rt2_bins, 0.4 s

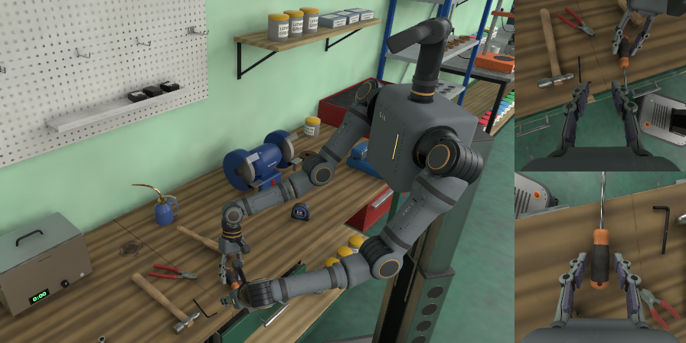R 575 -68 886, 8 32 -94, 92 35 19, 47. L 595 99 969, 24 -66 -72, -94 -34 0, 40. Camera 717 965 1931, -18 -84 -51, -98 20 3

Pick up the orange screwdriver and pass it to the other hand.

0 128 125 137 128 128 128 142 128 128 128 128 128 128 158
